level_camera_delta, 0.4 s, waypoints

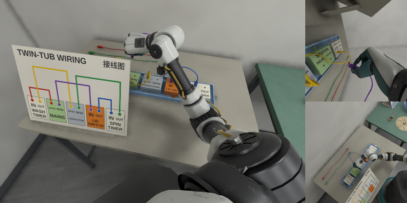R -78 384 555, -22 71 66, -97 -19 -12, 2, tips 16 34 124, 16 57 126, 7 45 63, -10 43 56, -22 42 51. Base. Camera 557, 2 80 60, 100 -3 0

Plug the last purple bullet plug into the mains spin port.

R505575487509479481498t501510497i501491497m500500500r500500500l500500500 B500500500
